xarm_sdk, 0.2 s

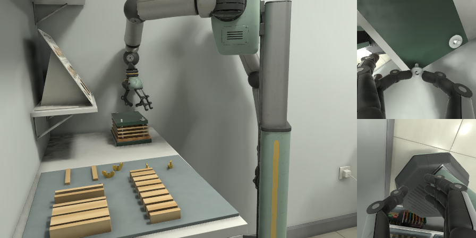R -98 -229 511, 1 0 -100, -71 71 -1, 31, tips 0 -25 145, 23 23 146, 0 24 147, -23 23 146. L 529 -80 987, -1 -1 -100, 98 -20 -1, 16, tips 0 19 129, 23 -78 145, 0 -15 131, -23 -78 145. Base. Camera 32 1357 1236, 19 -96 -21, -98 -19 -3
right.set_servo_cartesian([-98.4, -229.1, 511.3, -179.4, 0.5, -135.1])
right.set_gripper_position(211)
right.move_thumb(0.0, -25.4, 145.0)
right.move_index(23.0, 23.1, 146.2)
right.move_middle(0.0, 23.6, 146.7)
right.move_ring(-23.0, 23.4, 146.3)
left.set_servo_cartesian([528.6, -80.2, 986.5, -179.7, 0.4, 78.3])
left.set_gripper_position(106)
left.move_thumb(0.0, 18.6, 129.1)
left.move_index(23.0, -77.7, 144.6)
left.move_middle(0.0, -14.9, 130.9)
left.move_ring(-23.0, -78.3, 145.2)
base.move(0.0, 0.0, 0.0)

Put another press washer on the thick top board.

right.set_servo_cartesian([-98.4, -229.1, 511.4, -179.5, 0.5, -135.1])
right.set_gripper_position(205)
right.move_thumb(0.0, -25.6, 145.4)
right.move_index(23.0, 23.4, 146.8)
right.move_middle(0.0, 23.1, 146.3)
right.move_ring(-23.0, 23.6, 146.3)
left.set_servo_cartesian([528.2, -81.2, 977.0, -179.7, 0.5, 78.3])
left.set_gripper_position(8)
left.move_thumb(0.0, 13.0, 125.9)
left.move_index(23.0, -77.8, 144.6)
left.move_middle(0.0, -6.7, 126.4)
left.move_ring(-23.0, -78.6, 145.1)
base.move(0.0, -0.1, 0.0)
